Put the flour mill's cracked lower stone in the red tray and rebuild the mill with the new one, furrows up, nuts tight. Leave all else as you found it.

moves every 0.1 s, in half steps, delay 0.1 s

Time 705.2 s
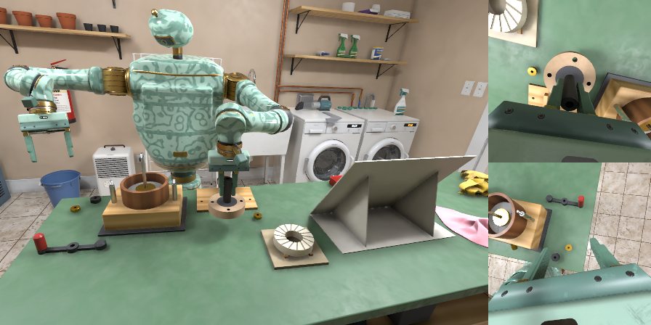C523 R365575419529587460419500442076e297529493 L494598412500600500402500483024e534552474

L510554501
L501538501
L497520500
L496508501
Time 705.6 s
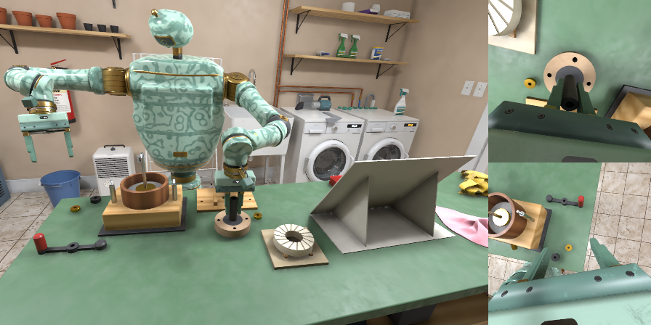C523 R365575419529587460419500442076e297529493 L497610412500600500402500483024e533557475

hold
hold
L499506501500500500521
hold
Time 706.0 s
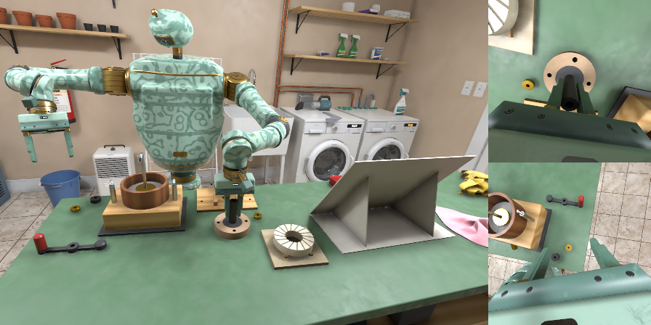C523 R365575420529587459419500442076e297529493 L497611412500600500401500483024e533558475

hold
hold
L499498501
L499490501
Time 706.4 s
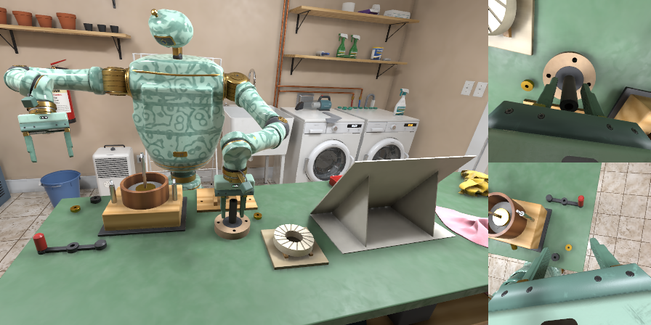C523 R365575420529587460419500442076e297529493 L496611412500600500402500483045e532558475

L500478500
L501460501
L501444501
L501434501
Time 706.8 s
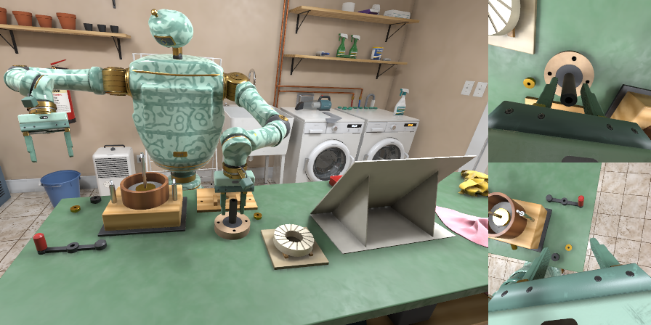C523 R365575420529587460419500442076e297529493 L496607412500600500402500483045e533556475

L500432503500500500483
L483434514499502499500
L462440530497502500500
L440450542493504499500
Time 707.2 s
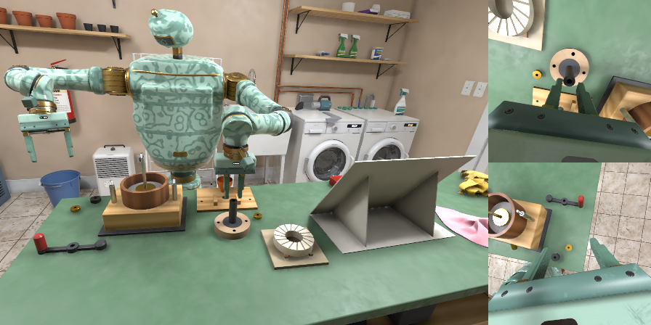C523 R365575420529587459419500442076e297529493 L495593413500600499401500483028e535548473

L421460546487508499500
L409470548483510497500
L404476546480512497500
L401480541479512499500
